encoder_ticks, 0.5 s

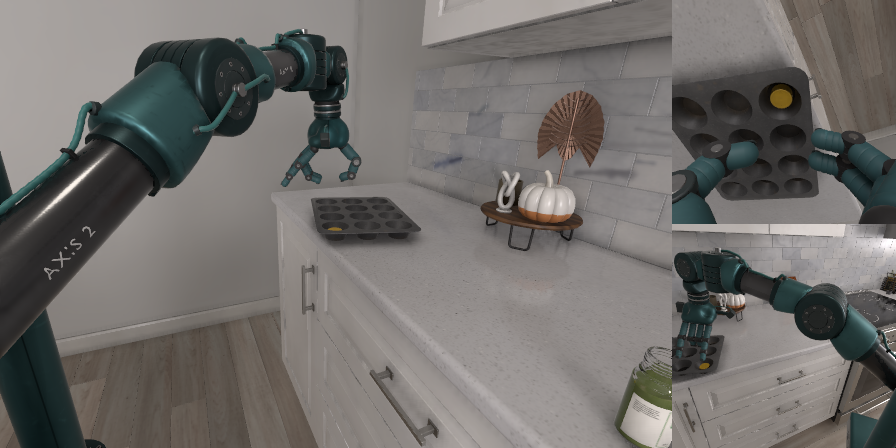R joints -89 49 37 3 86 -114, 43 759 155, 1 14 -99, -94 -34 -5, 41, tips 0 -31 128, 35 103 129, 12 29 131, -12 28 131, -35 103 129. Camera 344 17 319, -34 88 -32, 93 36 2
1039,2611,2467,2081,3024,750,41,0,-31,128,35,103,129,12,29,131,-12,28,131,-35,103,129

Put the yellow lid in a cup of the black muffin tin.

done
